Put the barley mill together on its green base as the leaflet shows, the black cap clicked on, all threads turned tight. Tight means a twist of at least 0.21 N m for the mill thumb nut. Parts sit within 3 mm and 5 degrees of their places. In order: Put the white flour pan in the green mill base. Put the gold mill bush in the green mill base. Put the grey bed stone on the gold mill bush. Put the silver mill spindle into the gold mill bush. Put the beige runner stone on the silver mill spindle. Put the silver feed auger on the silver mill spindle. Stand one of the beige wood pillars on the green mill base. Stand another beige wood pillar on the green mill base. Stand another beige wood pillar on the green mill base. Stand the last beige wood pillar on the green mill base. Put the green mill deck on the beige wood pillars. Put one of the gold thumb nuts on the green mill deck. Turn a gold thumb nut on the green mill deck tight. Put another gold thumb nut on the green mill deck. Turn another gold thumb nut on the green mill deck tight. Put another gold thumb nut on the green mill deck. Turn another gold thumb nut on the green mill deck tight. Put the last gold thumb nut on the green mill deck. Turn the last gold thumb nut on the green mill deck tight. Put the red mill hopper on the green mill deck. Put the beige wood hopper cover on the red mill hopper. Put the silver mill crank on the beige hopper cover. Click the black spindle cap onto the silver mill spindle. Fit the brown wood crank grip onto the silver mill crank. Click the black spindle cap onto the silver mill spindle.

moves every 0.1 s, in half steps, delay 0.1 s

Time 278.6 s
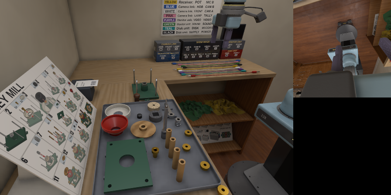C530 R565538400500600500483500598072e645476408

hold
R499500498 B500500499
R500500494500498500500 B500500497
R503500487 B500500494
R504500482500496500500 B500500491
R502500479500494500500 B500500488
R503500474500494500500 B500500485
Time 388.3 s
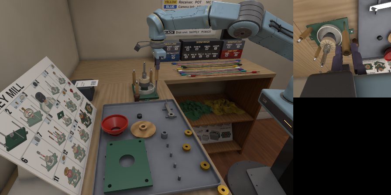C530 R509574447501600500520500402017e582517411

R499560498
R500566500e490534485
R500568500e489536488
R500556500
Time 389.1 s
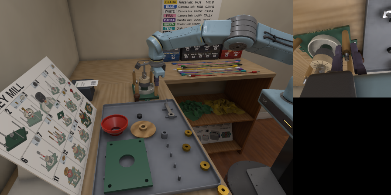C530 R509596446501600500520500402017e578527408

hold
hold
R500500500500500500510
hold
hold
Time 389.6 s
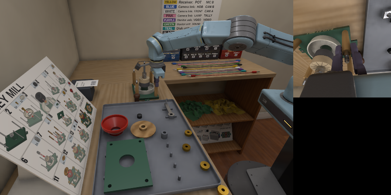C530 R509596446501600500520500402019e578528408

hold
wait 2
R499496503
R500490504
R499480503
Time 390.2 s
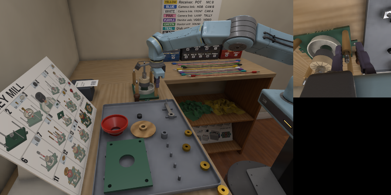C530 R509596447501600500520500402027e578528408

R500470500
R500450491
R497436479501500502540
R491450446498500508540
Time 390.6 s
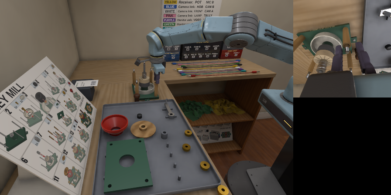C530 R509589446501600500520500402027e579524408

R485482415495502516540
R480508394497502520536
R479518388497500520500
R480524385495500521500
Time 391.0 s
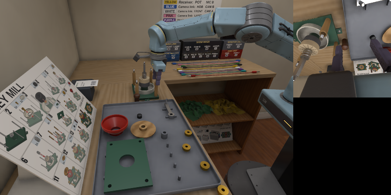C530 R506584430490600498519500402063e583518397

R479524384495500521500
R480524381495500521500e525512422
R481524387496502521500
R480524385495502521500
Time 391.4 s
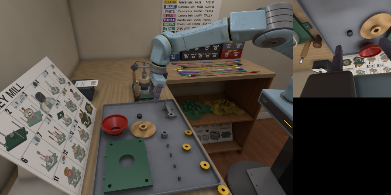C530 R502589405476597495519500402072e588519380

R481524383496500521500
R479524384496500521500
R480522385496500523500
R479522384498500522500
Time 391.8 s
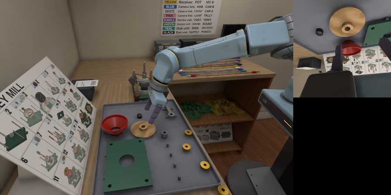C530 R498594383463593492518499402072e593524367

R481522383497500520500
R481522387496500521500e522552449
R480524385495500521500
R482522398497500520500
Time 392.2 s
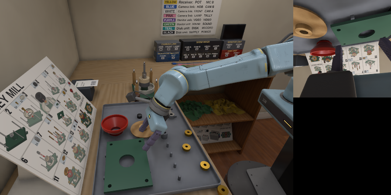C530 R494599355448585490518499402072e598533355

R486516416498500517500
R488510438498500513500
R491508464
R496504484499500503500
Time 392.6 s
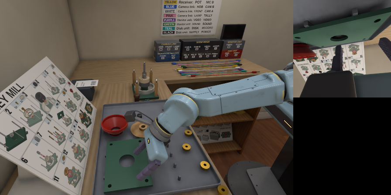C530 R491603337438578489517500401072e601544349

hold
hold
hold
R491508500
